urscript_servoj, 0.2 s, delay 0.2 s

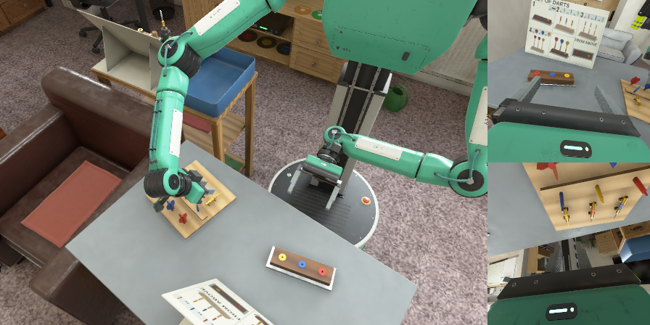R joints 46 44 -65 68 92 -101 42, 504 -352 112, -59 26 -77, -39 -92 -1, 28. L joints 35 14 -106 101 -44 -93 -78, 430 -48 132, 96 -10 -26, -10 -99 -1, 110. Torso joints 843. Base. Camera 992 -23 1012, -55 -23 -80, -39 92 0
servoj([0.8022, 0.7680, -1.1400, 1.1864, 1.5993, -1.7545, 0.7380]) # right
rq_move(190) # right
servoj([0.6076, 0.2414, -1.8519, 1.7563, -0.7646, -1.6179, -1.3595]) # left
rq_move(0) # left
set_torso([0.843])
set_base([0.000, 0.000, 0.0000])

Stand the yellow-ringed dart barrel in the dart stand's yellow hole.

servoj([0.7864, 0.7480, -1.1450, 1.1457, 1.5849, -1.7341, 0.7097]) # right
rq_move(199) # right
set_base([0.000, 0.000, 0.0001])
